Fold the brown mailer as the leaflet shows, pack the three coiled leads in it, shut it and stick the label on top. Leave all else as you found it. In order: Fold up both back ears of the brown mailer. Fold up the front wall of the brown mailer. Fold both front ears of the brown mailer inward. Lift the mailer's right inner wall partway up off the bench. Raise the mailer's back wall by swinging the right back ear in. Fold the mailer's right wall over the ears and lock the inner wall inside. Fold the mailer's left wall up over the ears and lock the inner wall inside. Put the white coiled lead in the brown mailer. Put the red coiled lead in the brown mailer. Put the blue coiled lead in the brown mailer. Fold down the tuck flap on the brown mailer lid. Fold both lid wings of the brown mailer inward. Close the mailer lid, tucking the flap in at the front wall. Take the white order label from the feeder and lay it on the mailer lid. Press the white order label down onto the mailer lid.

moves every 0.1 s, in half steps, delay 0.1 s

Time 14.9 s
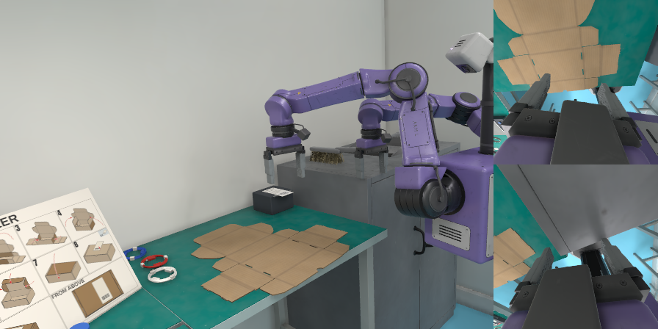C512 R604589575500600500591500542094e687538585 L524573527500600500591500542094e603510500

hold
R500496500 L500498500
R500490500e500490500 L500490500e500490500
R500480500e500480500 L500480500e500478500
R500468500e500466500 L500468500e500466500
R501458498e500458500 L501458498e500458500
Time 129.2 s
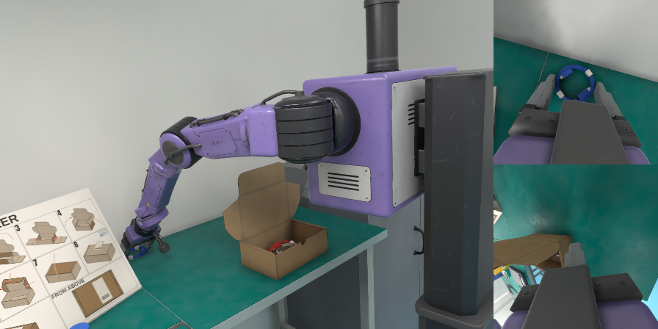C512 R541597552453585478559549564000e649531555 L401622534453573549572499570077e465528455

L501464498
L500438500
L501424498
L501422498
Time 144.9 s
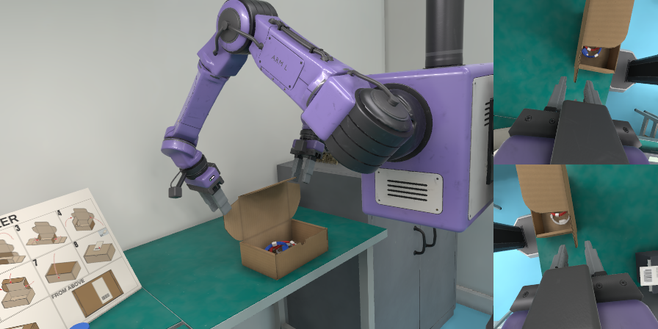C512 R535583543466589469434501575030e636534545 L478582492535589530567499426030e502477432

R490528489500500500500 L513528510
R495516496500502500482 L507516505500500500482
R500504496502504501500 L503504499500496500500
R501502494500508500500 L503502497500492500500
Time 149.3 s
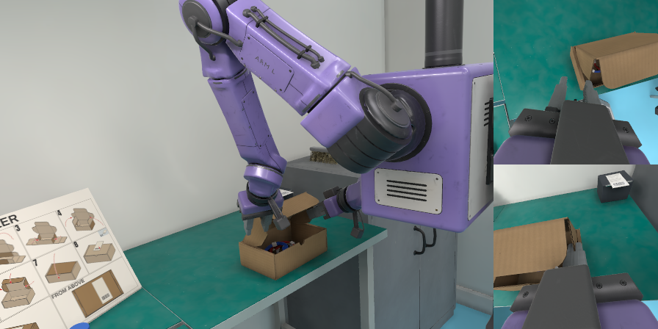C512 R539598518440544567574499567002e627551540 L497587474495585553598494518034e495466404

L494438519458578482500
L518432540457590488516
L543448562458594497500
L561478576457590499510
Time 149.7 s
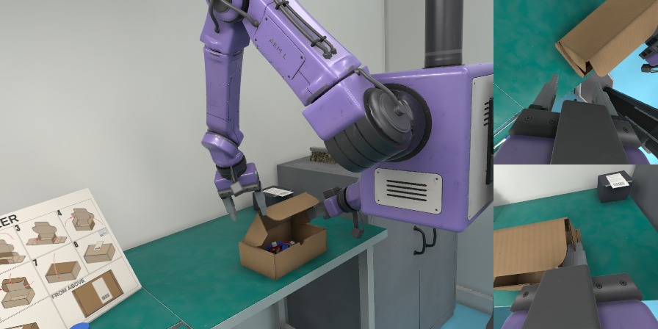C512 R539598517441544567574499567002e627551540 L497576478525594523594482472068e504464415

L569510582458580501500
L570530580462568501506
L562536568468554499500
L548528551477540497500
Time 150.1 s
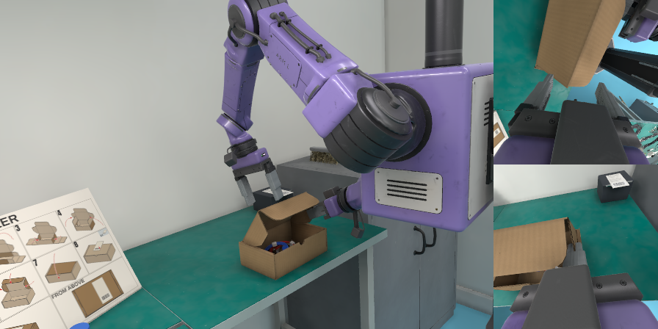C512 R539598518440544567574499567002e627551540 L509578493526595485571470436084e510477438

L527516529488522497500
hold
L502500501500502500500
hold
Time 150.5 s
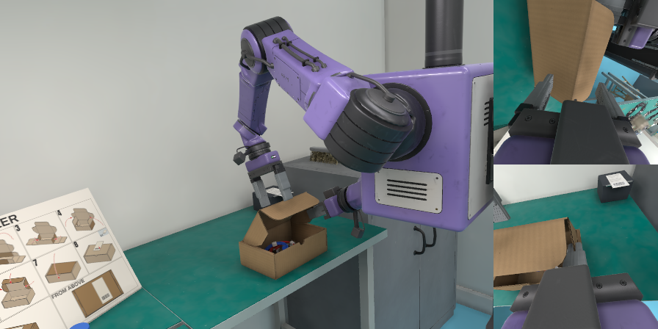C512 R539598518440544567574499567002e627551540 L514581498525593473561464430084e512483444

hold
L499514497501498503491
L498528495502498505483
L499534491
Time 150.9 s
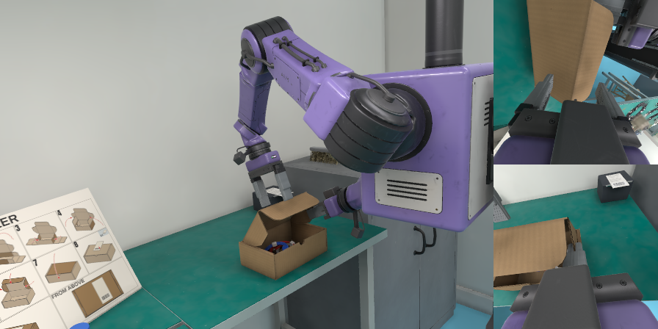C512 R539598518440544567574499567002e627551540 L514582498524594474562465430067e512483444

R501502498498500499516 L502526494503500503500
R503500499 L503516497503500503500
R507496494 L503508499505500504500
R515486485 L501506498505500504500
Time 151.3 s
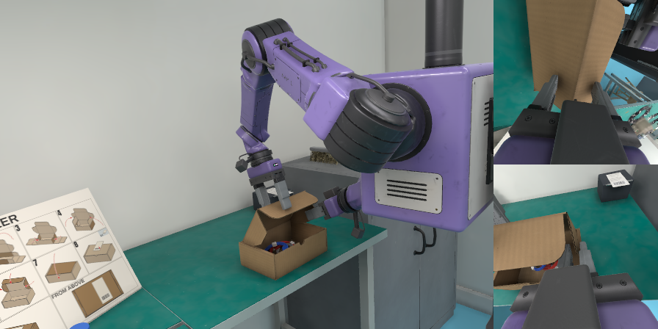C512 R539598517440545567574499567018e627551540 L514586497521595476563468429067e513483445

R528478471 L501506498507500505497
R543472466506498496500 L501506498507500505500
R557470474514492488500 L502506496508500508497
R558482512527484477503e526454520 L501510498516500513500e506478487
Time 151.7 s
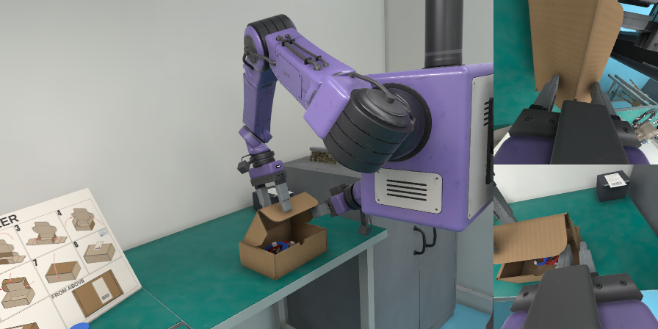C512 R544595513440545567574498567018e629552539 L514587497519596479564472428064e514482444

R551498553540478467504e517408536 L501514498524500521495e509468480
R542510585549474462500e502378540 L501518498531500529500e522460479
R535512591548476460500e494376530 L502520496533500529500e531462483
R523508567534484471500e491414516 L502514496524500521500e505480483
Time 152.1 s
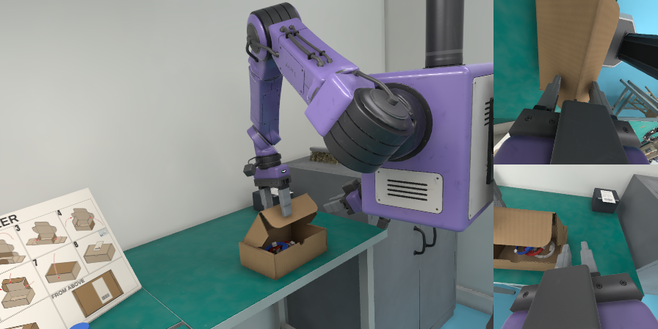C512 R554594521439540568559466573022e632533546 L514590497504600495566494425057e518475440

R512504533 Le470500485
L500502500e443516482
Le434522482
Le430530481
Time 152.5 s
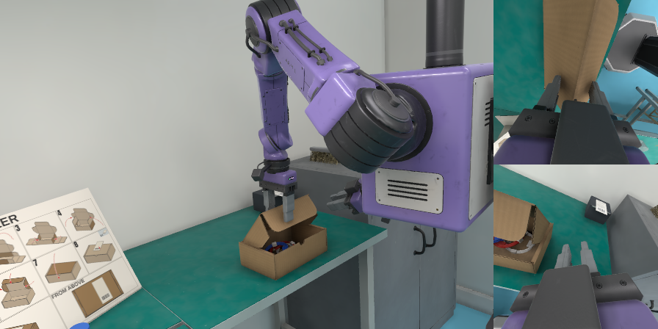C512 R557595528439538570552452571022e632528546 L515591497497600503566504425057e511475437

R498502514504498495500 L500506500505500504493e448524484
R496508550519490482500e468444504 L503516497517500516500e503494497
R493510577531486474500e445414500 L508522492525500522500e546474509
R494506565527488479500e451430498 L506518492521500518500e528484506
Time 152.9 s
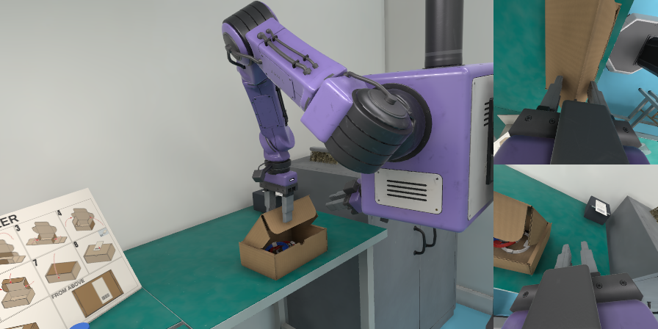C512 R556596532439537570546445570022e627520547 L515592496492599509566513426050e509475436

Re477470497 Le481508494
R499502506 L501504498501500503497e447528486
R490504524508498492500e472476494 L501508498506500507500e476516496
R477512564521492481503e427442484 L504520495517500516497e542490518
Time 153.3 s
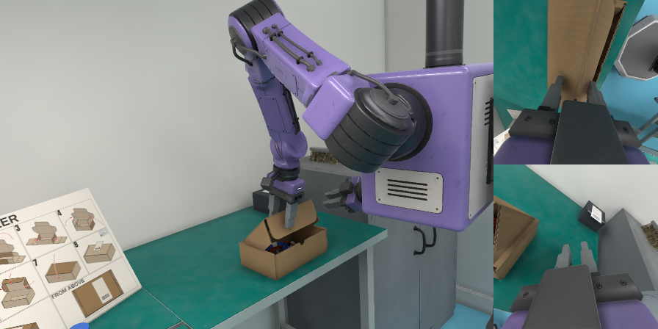C512 R555596539439535571539436566022e623515546 L516594496486598516565522427048e505477435

R466516599532486470500e384420465 L506526492524500521500e583476534
R461516616537486466500e384430456 L507528490522500520500e577486533
R460514618537486466500e406456460 L505526489517500516500e541504526
R458514617537486466500 L504524491514500513503e514514519
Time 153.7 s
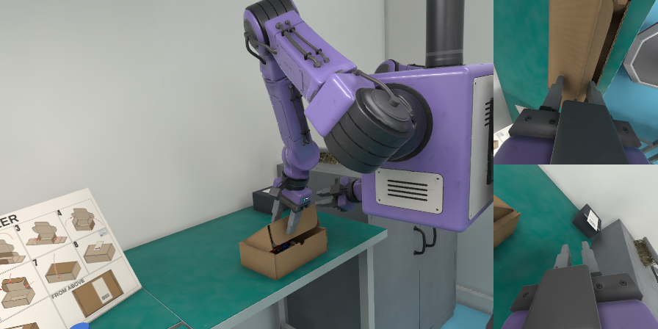C512 R550599556439532572521418554025e603504540 L517598494474592529561539431046e517475440

R459516615537486464500 L503520493511500509500e496518514
R460518613537488464500 L502516496508500508500e487520510
R462518608535490465500 L506510492498500499500e474514500
R464518598531490468500e438530467 L510504487485500489507e462508488
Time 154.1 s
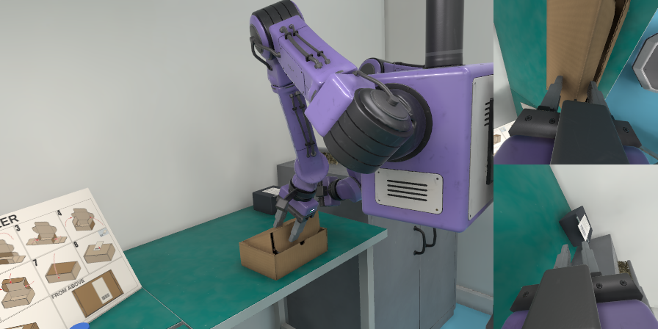C512 R542602578439528574498406533025e593505535 L518601493469588536558547434049e515478442

R474512570523492477500e446526468 L515502480476500479500e454506480
R486506533512496488500 L519506476470500474500e449512478
R499502508504500495500 L521510476471500472500e447522481
L519516480474500476500e446534488
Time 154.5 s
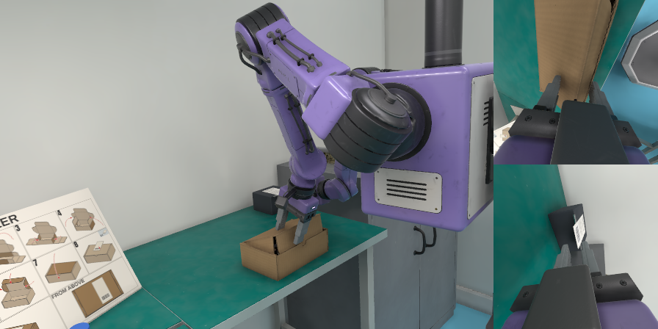C512 R538603590439526575484403520025e586508531 L520602490480595522563530429057e507479438

L515522485478500480500
R500502500 L510528487482500486500
L506526492487500490500
L502524494491502492500
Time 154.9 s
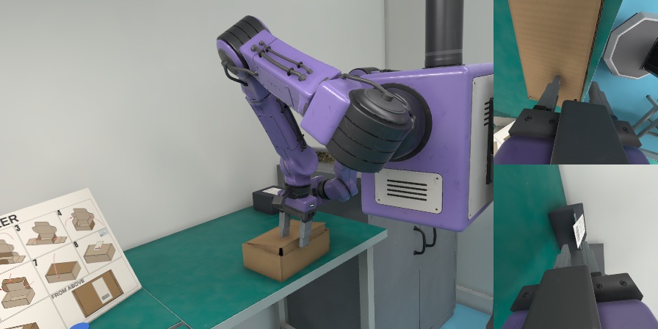C512 R538604590440526575484403520025e586509531 L523606487492599510566513426057e500486438

L502518496
L501512498
L498494499
L495472502498498499477
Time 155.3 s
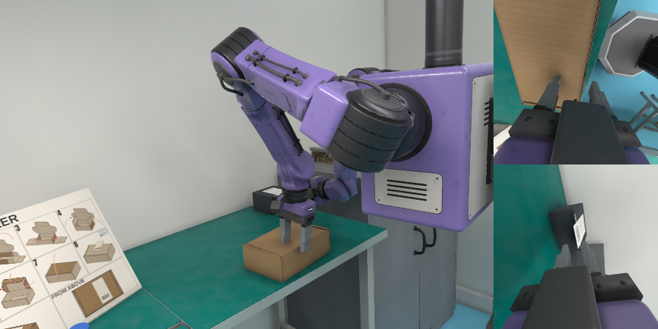C512 R538604590440526575484403520025e586509531 L523608487494600507566509425057e498488438

L471458511
L443462521495500496471
L419472531493500495500
L410480533492500492487e450536470
